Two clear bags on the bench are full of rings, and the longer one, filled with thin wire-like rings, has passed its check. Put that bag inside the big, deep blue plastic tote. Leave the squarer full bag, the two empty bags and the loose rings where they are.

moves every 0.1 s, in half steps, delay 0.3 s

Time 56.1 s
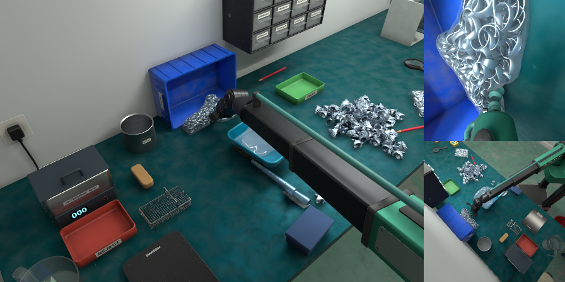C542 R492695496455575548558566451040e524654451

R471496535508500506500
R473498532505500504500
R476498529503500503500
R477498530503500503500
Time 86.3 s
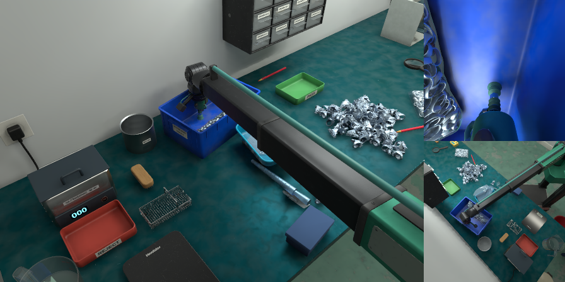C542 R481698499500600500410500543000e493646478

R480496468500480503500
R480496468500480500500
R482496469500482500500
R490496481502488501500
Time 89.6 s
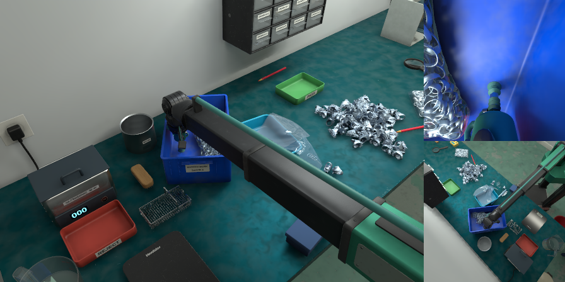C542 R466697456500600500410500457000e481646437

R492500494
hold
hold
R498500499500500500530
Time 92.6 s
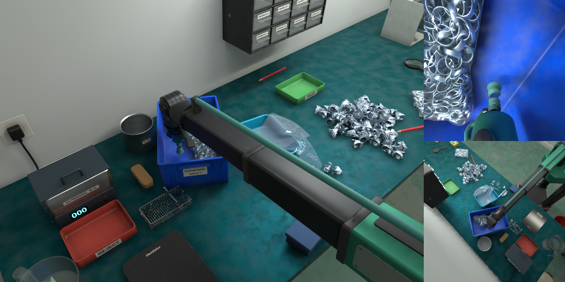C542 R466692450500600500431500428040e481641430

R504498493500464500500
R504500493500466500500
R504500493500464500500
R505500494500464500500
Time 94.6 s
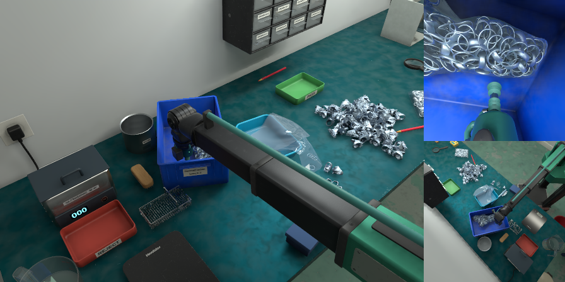C542 R474693434500600500558500418000e489642415

R506510489499482502500
R502514494499490502500
R500516497500496500500
R500514500
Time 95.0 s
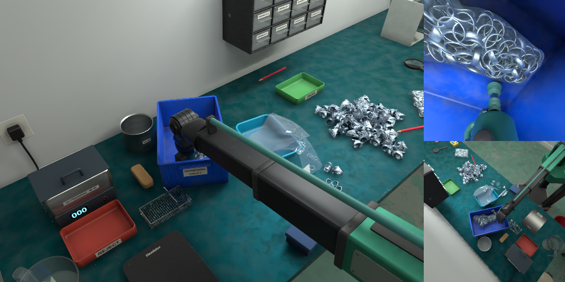C542 R475695430500600500574500433000e491643411

R500508500
hold
hold
R502500504500498500500
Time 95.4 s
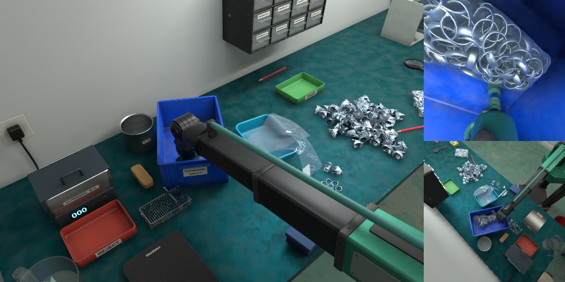C542 R475698429500600500576500435000e491646410

R506498508500496500500
R513498519500492500500
R521498528500488500500
R527498527500488500500
R529498522500488500500
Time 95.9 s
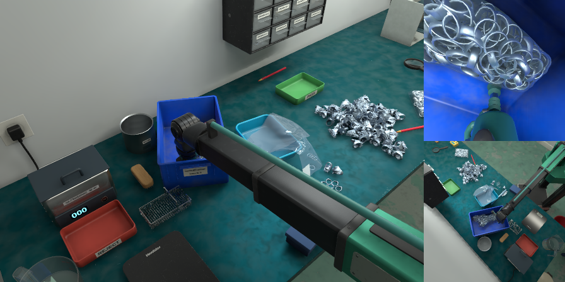C542 R476698430500600500578500437000e491645410

R532498511500488500500
R534498500500488500500
R534498487500488500500
R535498477500486500500
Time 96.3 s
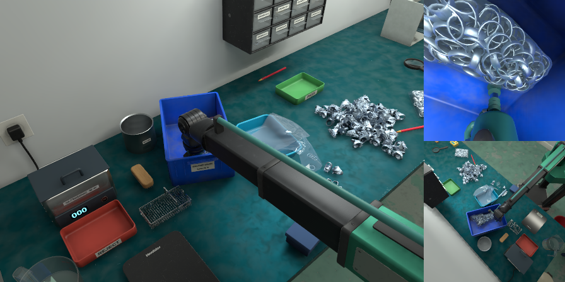C542 R481698434500600500583500444000e495645414

R533498467500488500500
R533498460500488500500
R533498454500488500500
R534498450500488500500
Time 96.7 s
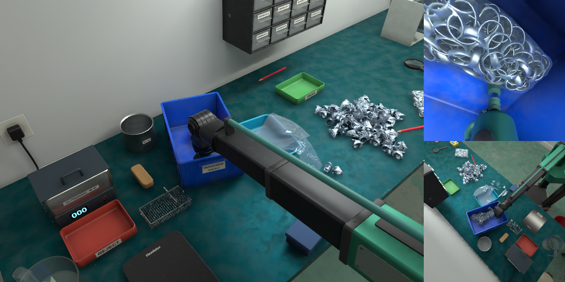C542 R489698431500600500589500454000e503645411

R531498447500488500500
R528498451498490499500
R518498468498494499500
R509498486
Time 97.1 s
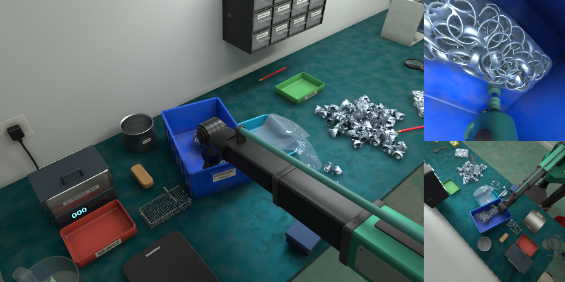C542 R495698421500600500593501462000e510645401

hold
hold
R508498478500498500500
R515498460500496500500
R518498453500496500500
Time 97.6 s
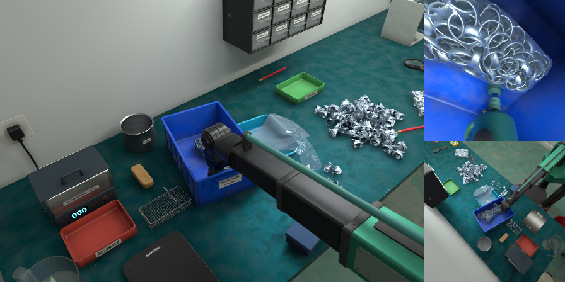C542 R497698418500600500594500465000e512645398

R519498456500494500500
R522498455500494500500
R523498457500492500500
R525498458500492500500
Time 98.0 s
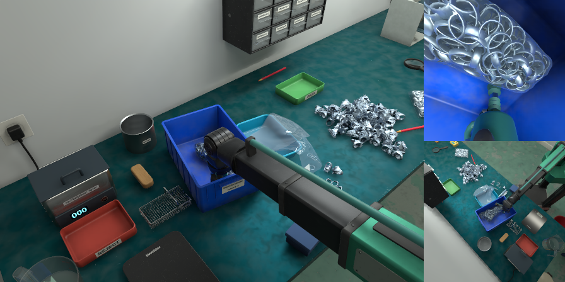C542 R499698412500600500594500467000e514645392

R527498458500492500500
R529498459500492500500
R529498462498490499500
R531498463498490499500
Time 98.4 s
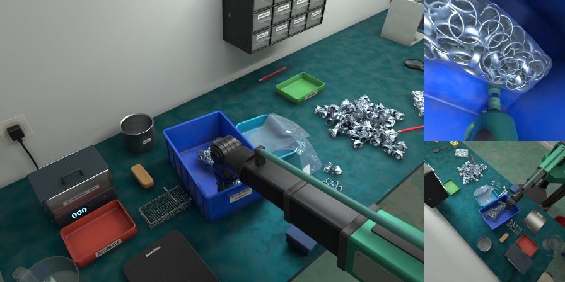C542 R504698404500600500596500472000e518645384

R534498463500490500500
R535498461500490500500
R534498466500492500500
R527498473500494500500
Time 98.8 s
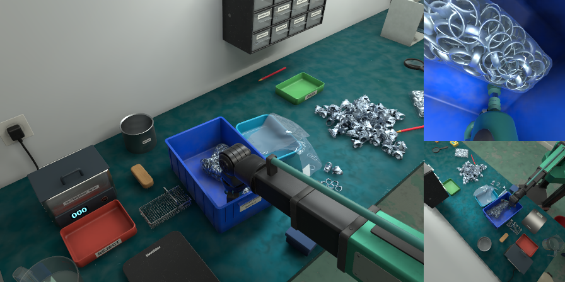C542 R510698395500600500598500480000e526644375

R522498477500494500500
R519498480
R517498483500496500500
R512500489
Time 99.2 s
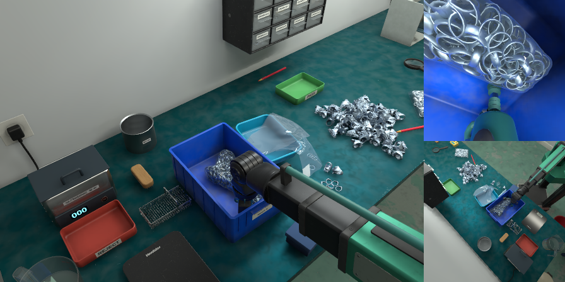C542 R515698390500600500599500485000e530644370

R505500497500502500500
hold
hold
R512500492
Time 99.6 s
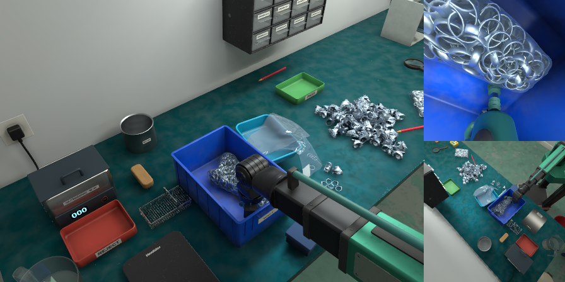C542 R518698387500600500599500488000e533644367

R521498484500498500500
R529498477500494500500
R529498477500494500500
R524498481498494499500
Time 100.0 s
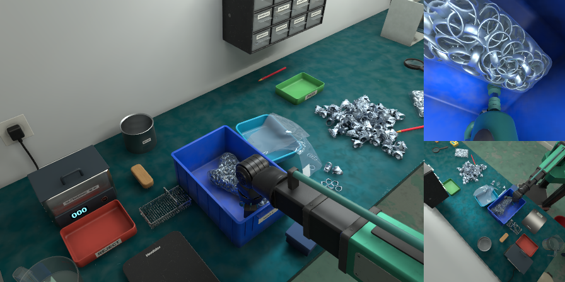C542 R519698386500600500599500488000e534644366

R520498485
hold
R504500495500502500500
hold
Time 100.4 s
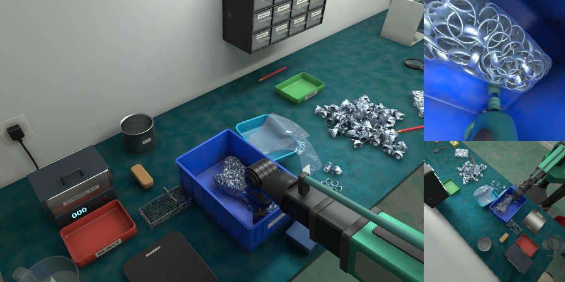C542 R524698383500600500600500492000e538644363

hold
R501500498500502500530
hold
hold
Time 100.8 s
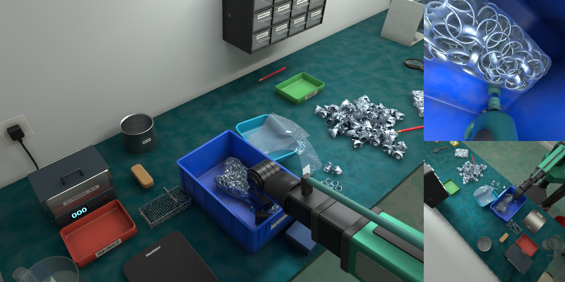C542 R525698382500600500600500492000e539644362

hold
hold
hold
hold
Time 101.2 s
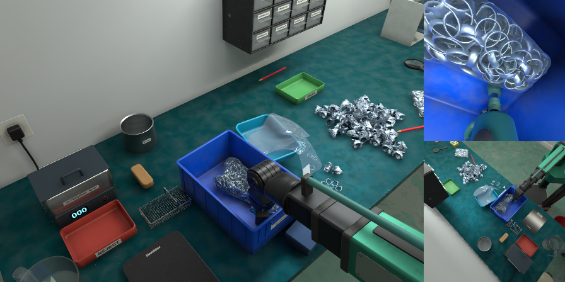C542 R525698382500600500600500492040e539644362

R499498502
hold
R500496500
R500492500
R500488500
R497484503
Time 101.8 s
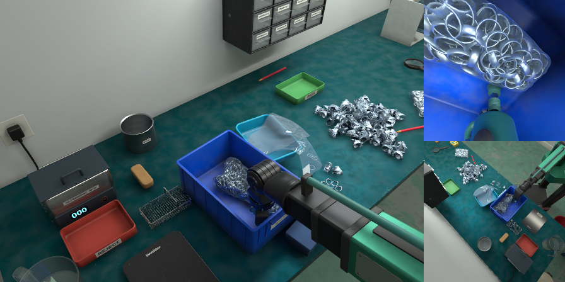C542 R525697382500600500600500491040e539644362

R495478503
R489468504
R488462505
R491470505
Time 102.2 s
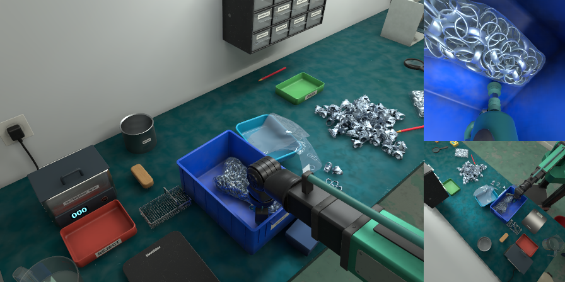C542 R524694383500600500600500491040e539642363

R496486502
hold
R500500500
hold
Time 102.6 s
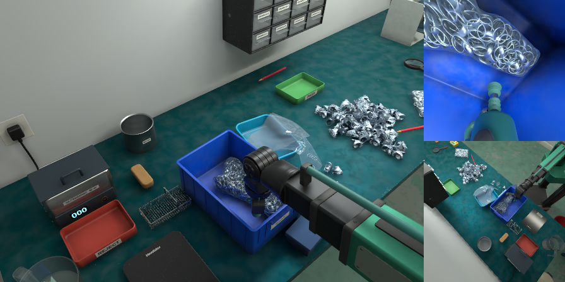C542 R522688384500600500600500491040e537636363

R497478503500502500460
R491438508500504500500
R487412510500506500500
R487406510500508500500
R480412509500510503500
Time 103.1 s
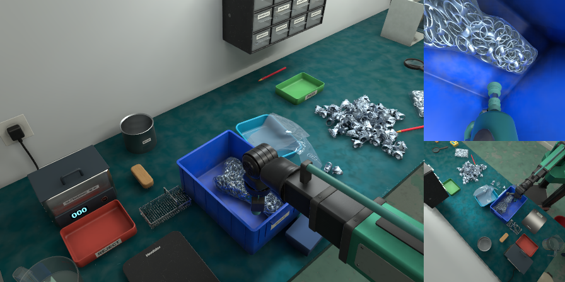C542 R522684384500600500600500490040e536634364

R468422507502512504500
R449440502504514508500
R426460495507518516500
R411478491510522519500
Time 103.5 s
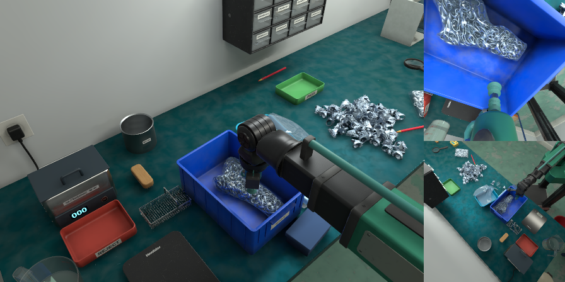C542 R517664386499600501599501484000e534618366

R402486486511526522500
R395488485511526525500
R397490487512526523500
R397492487511526522500
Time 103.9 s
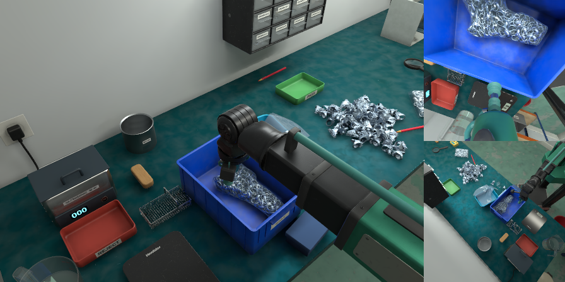C542 R497656384486599509593516467000e521609362

R399494486509524520500
R397498487506526518500
R398510488499526510500
R401522491492524501500
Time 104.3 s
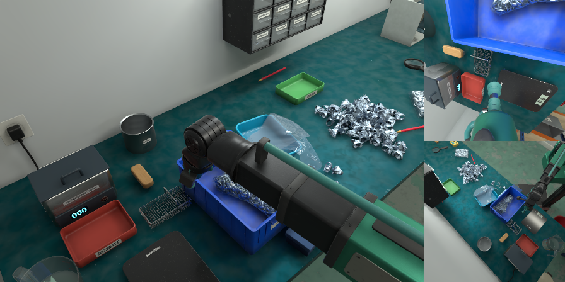C542 R477654382474595519583532454000e510609357

R401532491487526494500
R401538491482526490500
R401542491479526488500
R404540490479524488500
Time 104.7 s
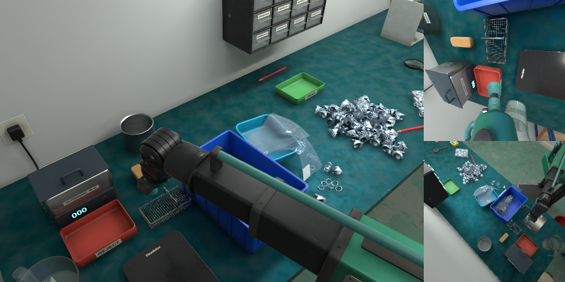C542 R455657380474594523571534438000e491612353

R406542492481524489500
R414546491482522487500
R430552494483520489500
R447562495488516490500
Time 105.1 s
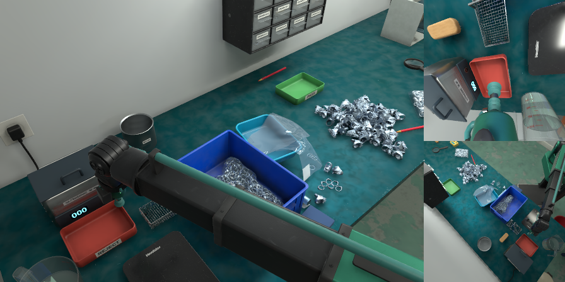C542 R433666377486598512559518421000e465617358

R467572496491510490500
R481572497494506492500
R488572498497504495500
R494560501498504496500
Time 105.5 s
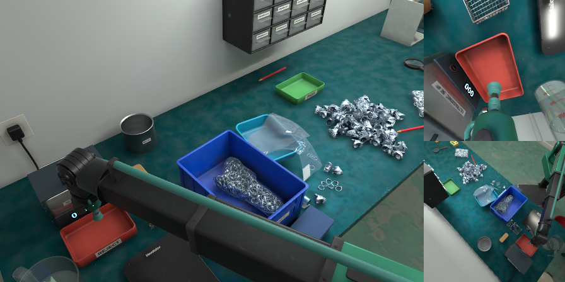C542 R419681376497600502548503412000e442631363

R497548500
R500534500
R501524498
R500514500
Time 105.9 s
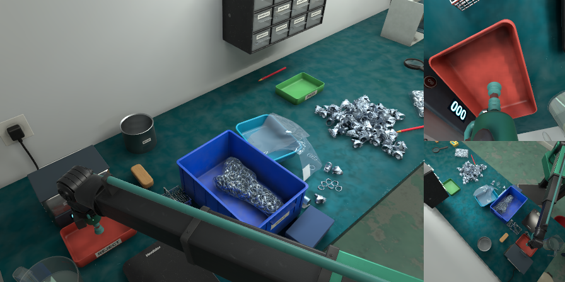C542 R417693376500600500545500411000e439641363

hold
hold
R502478501
R503454500
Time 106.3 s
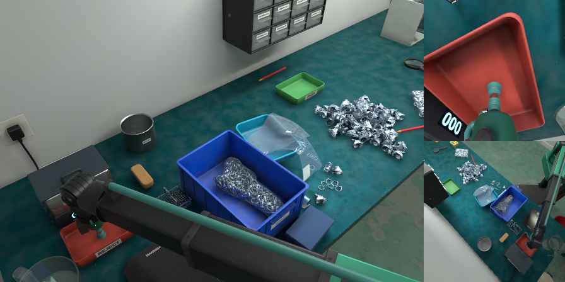C542 R417698376500600500545500411000e438646363

R506436499
R507426501
R510422503
R515420504
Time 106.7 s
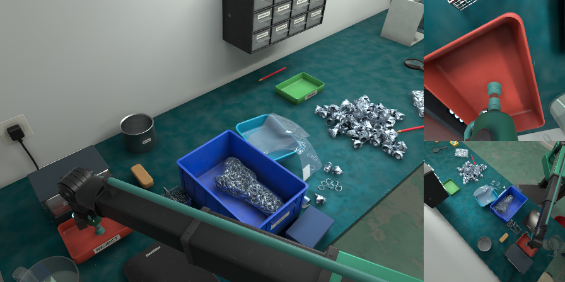C542 R417691376500600500545500411000e439641363

R525426513
R539434525
R556440536
R565446544
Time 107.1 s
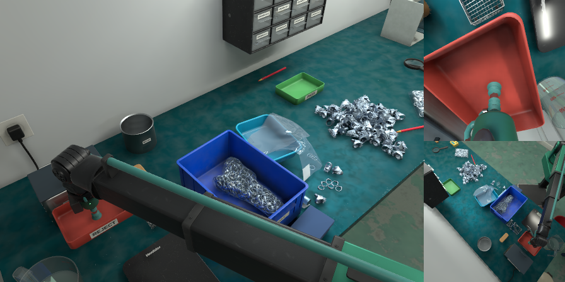C542 R420674377500600500546500411000e441627364

R569458552
R572466560
R572478563
R574486567
